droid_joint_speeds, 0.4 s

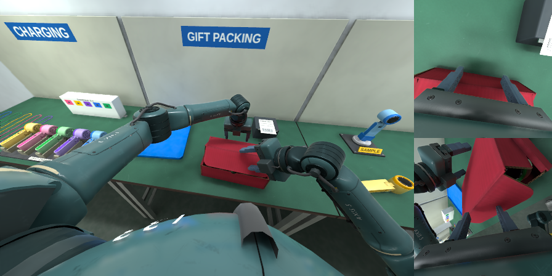R joints 30 33 -39 129 -132 77 96, 414 -42 974, 40 58 -71, -40 -58 -71, 58. L joints 74 5 -83 54 -112 73 51, 604 2 882, 22 -8 -97, 0 -100 9, 85. Torso joints 421. Base. Camera 108 20 1352, 69 18 -70, 26 -97 0

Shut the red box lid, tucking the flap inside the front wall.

[-0.01, -0.01, -0.01, -0.15, 0.01, -0.11, -0.12, 0.47, -0.04, -0.03, -0.02, -0.02, -0.02, -0.02, 0.02, 0.23, 0.000, 0.000, 0.000, 0.000]
